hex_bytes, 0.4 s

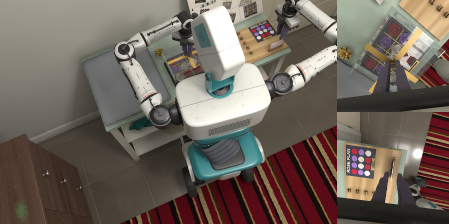R 432 1334 972, -1 100 0, 39 0 -92, 22. L -41 1316 882, 0 100 0, 93 0 -37, 13. Base. Camera 1461, -10 92 39, 99 11 0

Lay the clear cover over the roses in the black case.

800800800800800800D377FB804980800800800FF7800800800
